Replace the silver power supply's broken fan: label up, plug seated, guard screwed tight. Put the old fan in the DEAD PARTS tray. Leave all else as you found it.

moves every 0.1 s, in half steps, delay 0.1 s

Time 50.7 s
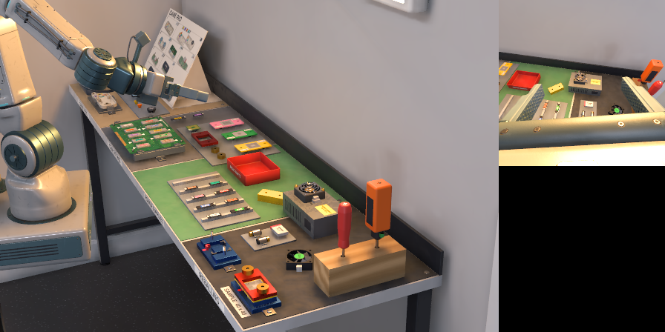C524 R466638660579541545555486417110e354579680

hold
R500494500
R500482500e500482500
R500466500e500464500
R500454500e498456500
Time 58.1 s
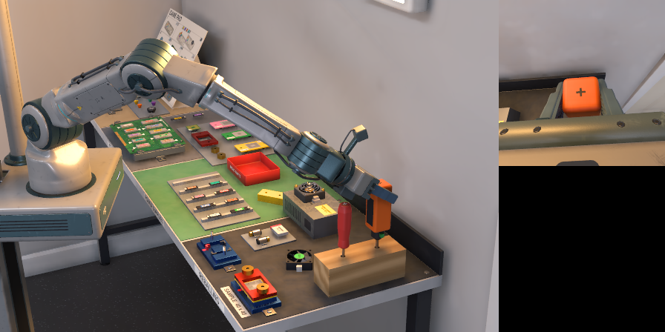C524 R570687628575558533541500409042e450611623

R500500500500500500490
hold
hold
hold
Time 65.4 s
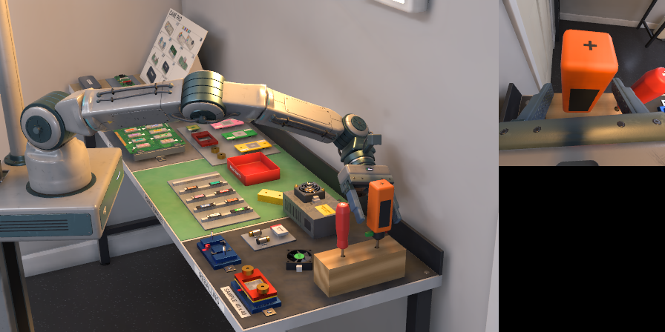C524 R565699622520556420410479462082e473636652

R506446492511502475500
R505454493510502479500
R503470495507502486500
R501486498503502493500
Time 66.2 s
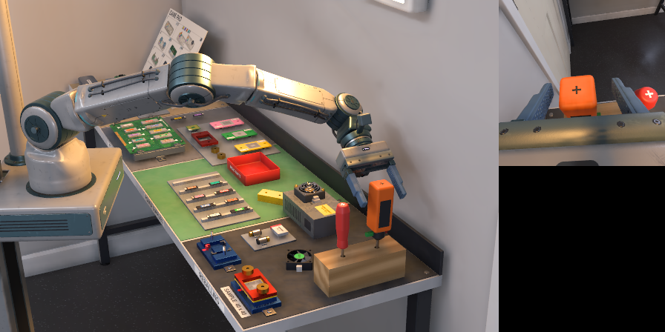C524 R566687620530558424407500463082e468625645

hold
hold
R500500500500500500460
R500500500500500500460
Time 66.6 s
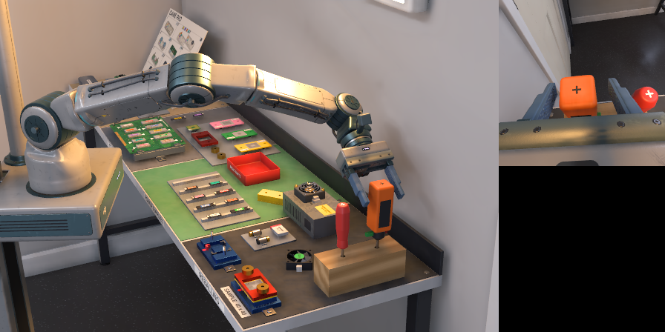C524 R566687620530558424407500463043e468625645

R498500500500500500460
R500500500500500500490
R500500500500500500490
R500500500500500500490
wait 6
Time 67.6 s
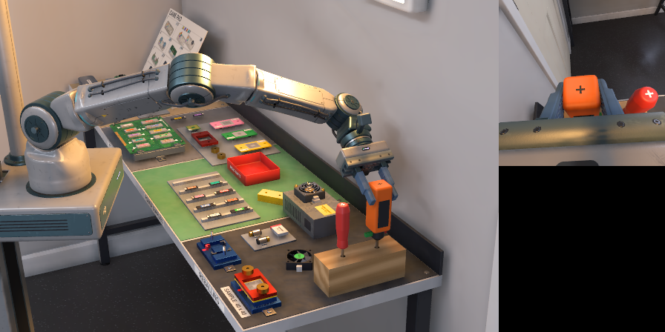C524 R566687620530558424407500463042e468625645

R500502498
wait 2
R500502500
hold
R500498500
R500476500
R500450500
R498426500500500500500
R496422501
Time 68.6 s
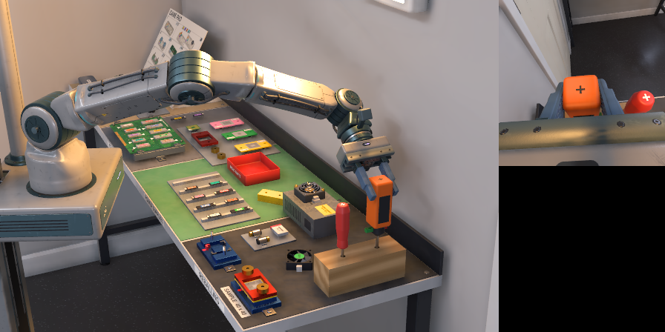C524 R566680620530558424407500463042e466620646

R495422507500498500500
R490426519500494500500
R479440544500488500500e470448493
R468456567498482499500e463442490
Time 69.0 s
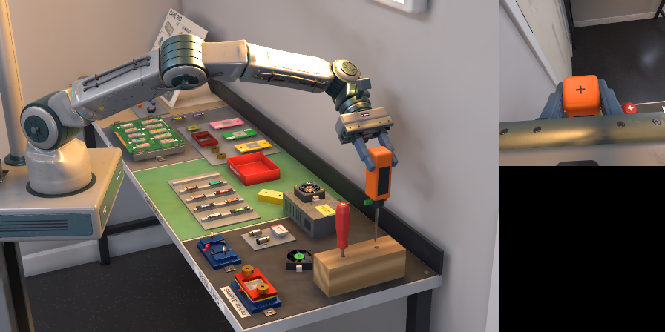C524 R565664623532558425408500460042e461610645

R460468583498476499500e456436496
R456476592500474500500
R452482595500474500500
R452490595500472500500
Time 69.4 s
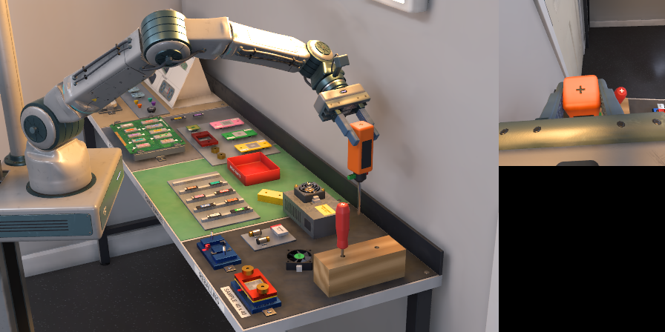C524 R556658642546557432417500444042e452597646

R453496597500472500500
R453498597500474500500
R455502599500472500500e476472512
R455504597500472500500e480476511
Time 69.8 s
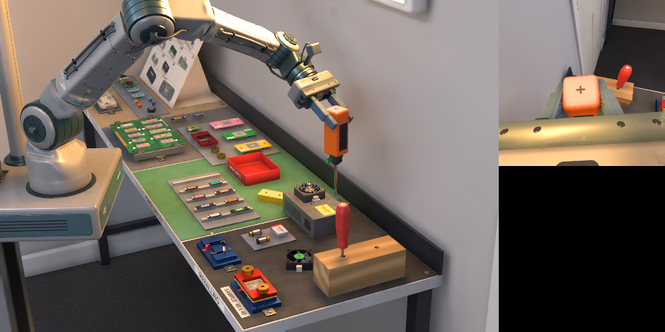C524 R546657663559556443430500428042e445588649

R452508595500472500500e483478516
R453512597500472500500e486482520
R453518597500474500500e492488520
R455518590500476500500e499492521
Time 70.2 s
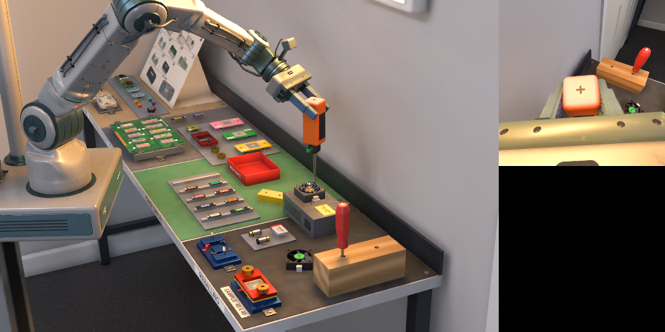C524 R535659684570556456447500415042e442585653

R462518574500478500500
R473514553500484500500
R486508528500492500500
R496502509
